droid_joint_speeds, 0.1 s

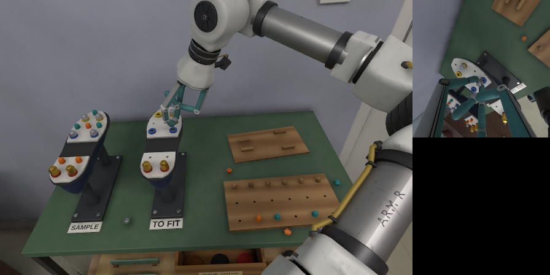R joints 141 50 -99 100 -61 78 42, 596 -86 191, 17 38 -91, -97 -10 -22, 35, tips 0 -14 200, -39 -22 126, -11 8 199. Torso joints 126. Base. Camera 87 -177 590, 74 3 -67, -2 -100 -6

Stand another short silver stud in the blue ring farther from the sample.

[0.00, 0.00, 0.00, 0.00, 0.00, 0.00, 0.00, 0.88, 0.000, 0.000, 0.000, 0.000, 0.000, 0.000, 0.000, 0.000, 0.000, 0.000, 0.000, 0.000, 0.00]
